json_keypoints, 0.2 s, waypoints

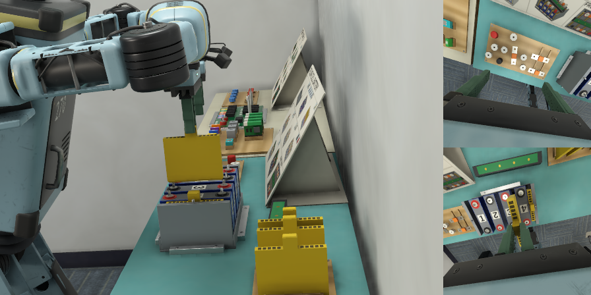R 367 -74 246, 0 -1 -100, -11 -99 0, 13. L 375 333 205, 0 0 -100, 0 -100 0, 110. Base. Camera 440 -1474 572, -1 97 -26, 100 -1 -9
{"right": {"points": [366.9, -73.4, 366.0, 368.9, -57.5, 246.0, 365.3, -90.6, 246.1]}, "left": {"points": [375.6, 332.8, 324.6, 375.2, 268.4, 204.3, 375.5, 398.4, 204.9]}, "base": [0.0, 0.0, 0.000]}

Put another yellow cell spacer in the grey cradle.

{"right": {"points": [366.8, -73.8, 359.0, 368.6, -59.5, 239.0, 365.5, -88.6, 239.1]}, "left": {"points": [375.6, 332.7, 324.6, 375.2, 268.4, 204.3, 375.5, 398.3, 204.9]}, "base": [0.1, 0.0, 0.000]}
